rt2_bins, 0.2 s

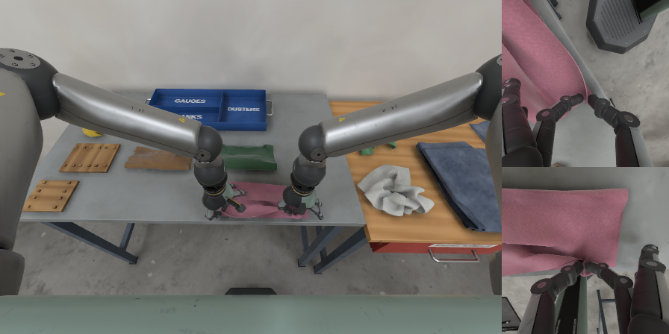R 413 -137 26, -1 0 -100, 0 -100 0, 0, tips 0 -12 144, 23 89 140, 0 6 144, -23 85 141. L 415 96 23, -1 0 -100, -79 62 1, 5, tips 0 12 144, 23 -95 135, 0 -10 146, -23 -95 135. Base. Head 0 54. Camera 128 0 669, 58 0 -81, 0 -100 0

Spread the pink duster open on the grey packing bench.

0 128 128 128 128 128 128 233 128 124 129 128 130 126 128 134 130 128 133 124 128 128 128 128 128 128 234 128 128 128 128 127 127 128 128 128 128 126 126 128 128 128 128 128
